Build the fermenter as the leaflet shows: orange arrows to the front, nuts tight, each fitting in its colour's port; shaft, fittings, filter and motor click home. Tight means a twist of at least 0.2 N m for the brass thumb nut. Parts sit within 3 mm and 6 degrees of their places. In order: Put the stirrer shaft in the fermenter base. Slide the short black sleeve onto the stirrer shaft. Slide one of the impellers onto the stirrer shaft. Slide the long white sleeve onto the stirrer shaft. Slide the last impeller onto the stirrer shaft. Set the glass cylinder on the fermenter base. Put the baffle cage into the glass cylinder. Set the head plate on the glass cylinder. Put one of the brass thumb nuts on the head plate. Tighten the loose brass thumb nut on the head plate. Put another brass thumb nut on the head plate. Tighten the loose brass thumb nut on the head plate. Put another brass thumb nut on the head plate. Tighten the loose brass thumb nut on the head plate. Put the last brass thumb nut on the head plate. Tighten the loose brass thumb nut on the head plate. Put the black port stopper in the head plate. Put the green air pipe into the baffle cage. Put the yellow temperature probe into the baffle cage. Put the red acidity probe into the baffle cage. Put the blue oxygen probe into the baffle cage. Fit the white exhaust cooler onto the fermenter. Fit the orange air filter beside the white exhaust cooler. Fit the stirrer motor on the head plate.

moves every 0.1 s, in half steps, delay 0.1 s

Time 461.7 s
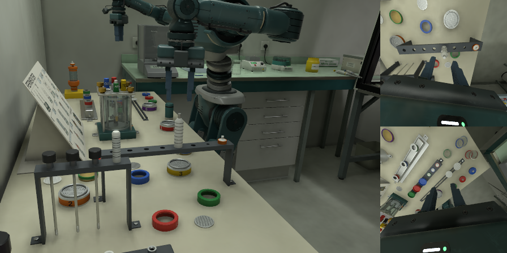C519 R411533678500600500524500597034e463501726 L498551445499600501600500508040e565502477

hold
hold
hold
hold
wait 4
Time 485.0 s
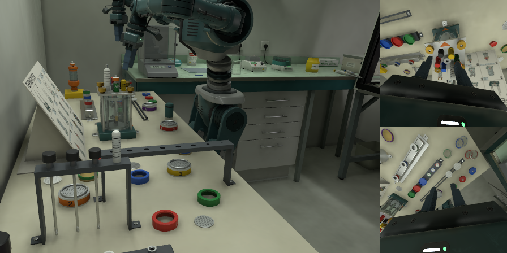C519 R411533678500600500524500597034e464500726 L447551557480598502489499401055e489492488

L558548583499530490500
L558548583499530490500
L559546581499530490500
L559546581497530489500e441522570
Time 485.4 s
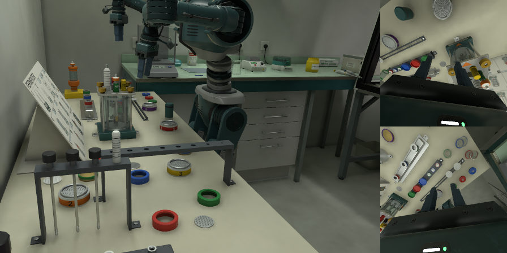C519 R411533678500600500524500597034e464500726 L460562574487599504468499405055e477497499

L558546583497530489500e441522581
L558546583496528491500
L559546581496528491500
L557548577495528493500
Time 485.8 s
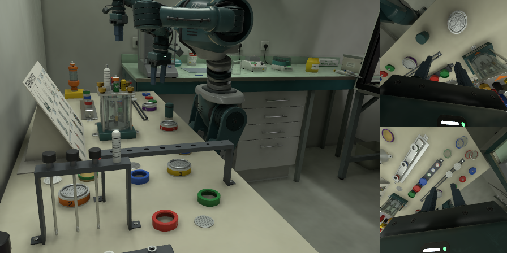C519 R411533678500600500524500597034e464500726 L472571592495600502448499415055e465503518

L553548572495526493500
L541550556497520494500
L525552536499514497500
L511548516501508498500
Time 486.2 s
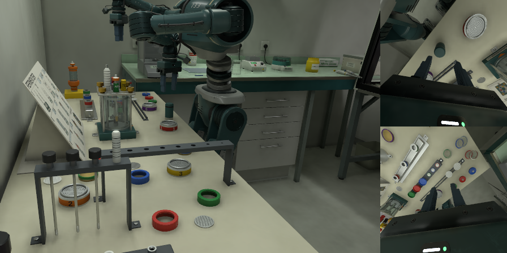C519 R411533678500600500524500597034e464500726 L481582604500600499436499424055e461511534

L503538506
L499520502
L500506500
hold
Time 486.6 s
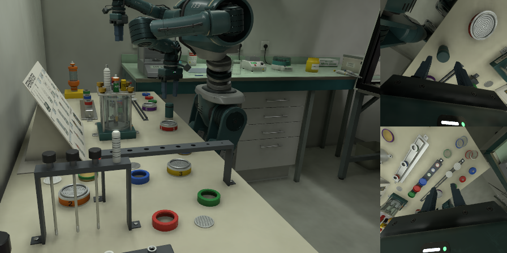C519 R411533678500600500524500597034e464500726 L481588605500600500434500424055e461514535

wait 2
L502516501
L502534501
L502542501
L500538500
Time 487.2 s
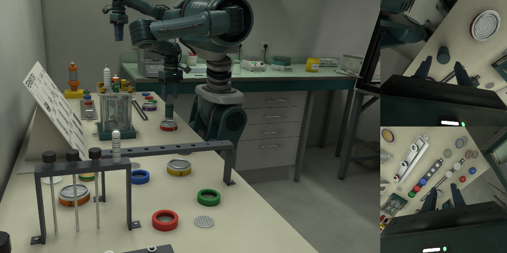C519 R411533678500600500524500597034e464500726 L481592605500600500435500424055e462518536

L503532499
L500524500
L500514500
hold
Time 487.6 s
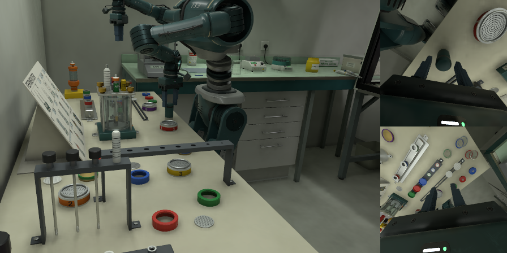C519 R411533678500600500524500597034e464500726 L482598604500600500434500424055e462521536

L500500500
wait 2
L500500500500500500460
L500500500500500500460
L500500500500500500460
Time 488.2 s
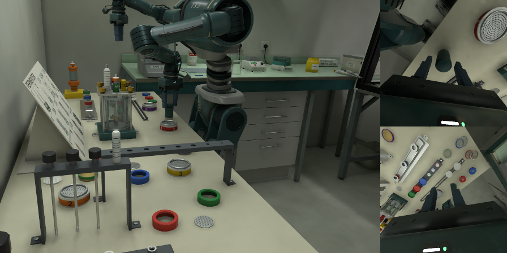C519 R411533678500600500524500597034e464500726 L482599604500600500434500424048e462521536

L500500500500500500460
L500500500500500500463
hold
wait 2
L500470500
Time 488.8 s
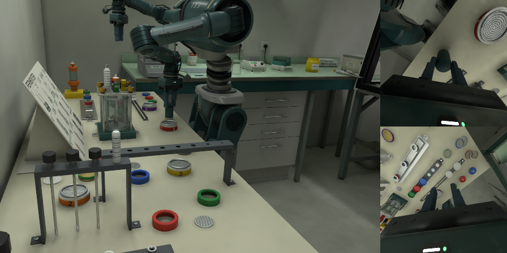C519 R411533678500600500524500597034e464500726 L482599604500600500434500424037e462521536

L498436499500498500500
L492410493500496500500e491444483
L487400483500492500500e496438472
L472404465500482500500e505440452
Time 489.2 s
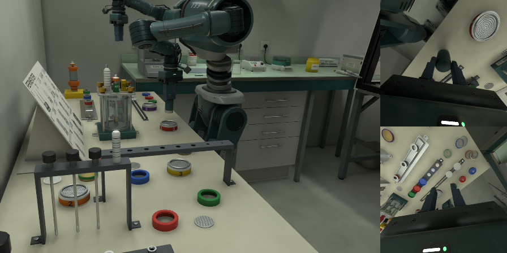C519 R411533678500600500524500597034e464500726 L481585604500600500436500423037e461511533

L458416450500472500500
L447430436500466500500
L441436431498464499500
L439438430498462499500
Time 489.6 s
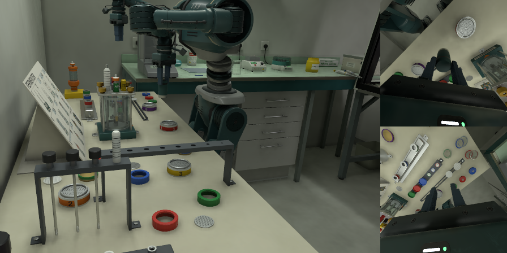C519 R411533678500600500524500597034e463501726 L472567592500600500453500411037e466501517

L439440430499462502500
L441440431499462502500
L441440431498462499500
L439438430500462500500
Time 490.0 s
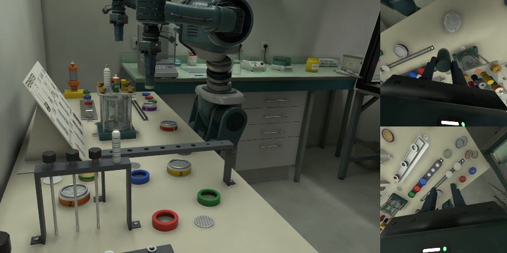C519 R411533678500600500524500597034e464501726 L459554578500600500480500402037e474494503

L439438430499462502500
L439438430499462502500
L440440432500462500500
L443442434500464500500
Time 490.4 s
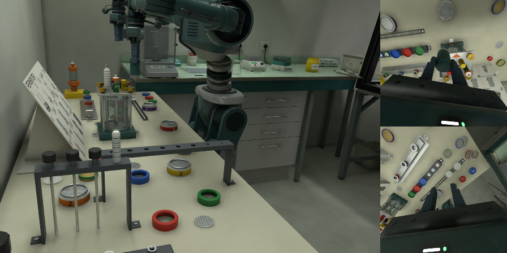C519 R411533678500600500524500597034e464501726 L446541563500600500508500400037e481489496

L446446438497466501500e518472490
L456456449497472501500e512474495
L465466461500478500500
L479490476500486500500
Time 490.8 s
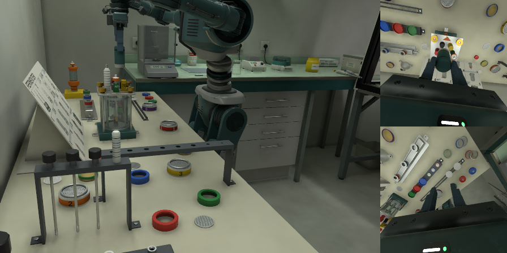C519 R411533678500600500524500597034e464500726 L436531550500600500530500405037e484484494

L489508487
L498512496500498500500
hold
hold
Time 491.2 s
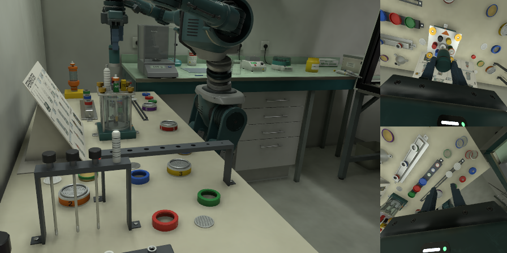C519 R411533678500600500524500597034e464500726 L434532548500600500535500406037e484485494

hold
L500498500
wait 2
L499518502
L499538502
L499552502
